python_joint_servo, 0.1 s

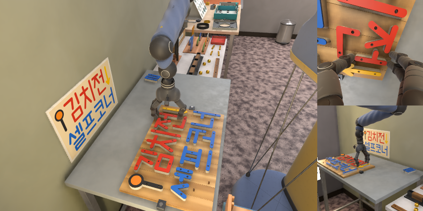R joints 80 31 -104 104 -77 -15 173, 674 -129 42, 0 -7 -100, 99 -17 1, 93, tips 0 -54 177, 15 62 178, -15 59 178. Torso joints 829. Base. Camera 685 655 724, 4 -78 -62, -100 0 -5
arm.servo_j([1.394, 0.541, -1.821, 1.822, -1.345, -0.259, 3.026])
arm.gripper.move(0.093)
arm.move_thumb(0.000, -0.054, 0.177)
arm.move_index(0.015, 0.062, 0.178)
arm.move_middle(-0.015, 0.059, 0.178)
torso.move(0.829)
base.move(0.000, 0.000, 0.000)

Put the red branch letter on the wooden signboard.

arm.servo_j([1.393, 0.541, -1.822, 1.823, -1.344, -0.261, 3.027])
arm.gripper.move(0.107)
arm.move_thumb(0.000, -0.067, 0.176)
arm.move_index(0.015, 0.063, 0.178)
arm.move_middle(-0.015, 0.064, 0.178)
